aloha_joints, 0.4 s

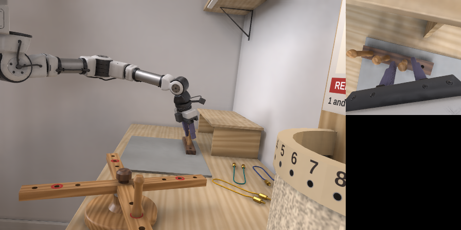R joints -25 95 100 78 100 69 -54, 904 -149 73, 35 -2 -93, -6 -100 0, 38. Torso joints 625. Base. Camera 247 -1033 331, 53 83 -16, 85 -52 9
[-0.428, 1.657, 1.741, 1.364, 1.746, 1.197, -0.941, 0.35, 0.625, 0.000, 0.000, 0.000]

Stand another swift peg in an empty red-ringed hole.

[-0.424, 1.652, 1.744, 1.356, 1.748, 1.194, -0.940, 0.00, 0.625, 0.000, 0.000, 0.000]
